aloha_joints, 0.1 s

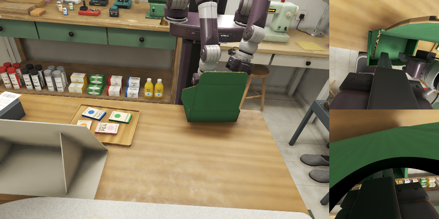R joints -15 57 10 77 1 39 8, 511 -65 885, -6 0 -100, 10 -99 0, 10. L joints -13 32 25 91 32 18 -10, 514 50 959, 24 -22 -95, 8 -97 25, 0. Torso joints 769. Base. Camera 1343 -243 1473, -78 2 -62, -3 100 7
[-0.222, 0.566, 0.428, 1.595, 0.563, 0.308, -0.181, 0.00, -0.262, 0.992, 0.181, 1.345, 0.022, 0.682, 0.141, 0.10, 0.769, 0.000, 0.000, 0.000]

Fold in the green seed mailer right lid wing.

[-0.259, 0.649, 0.324, 1.586, 0.335, 0.375, 0.078, 0.16, -0.189, 0.849, 0.227, 1.486, 0.016, 0.574, 0.046, 0.07, 0.769, 0.000, 0.000, 0.000]
